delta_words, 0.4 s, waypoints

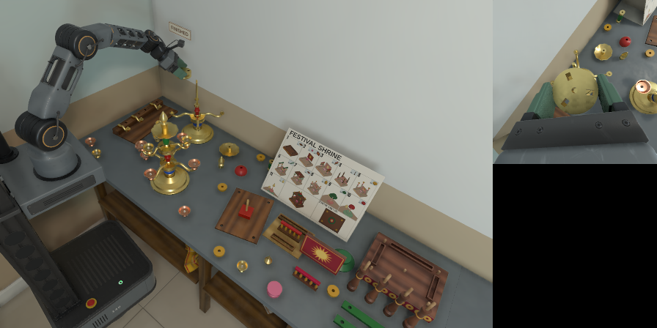R -219 751 1329, 71 70 9, 12 0 -99, 69. Base. Camera 1879, 7 70 71, 100 -9 0

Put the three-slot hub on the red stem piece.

R right 54 down 7 away 7 tipaway 0 close 6
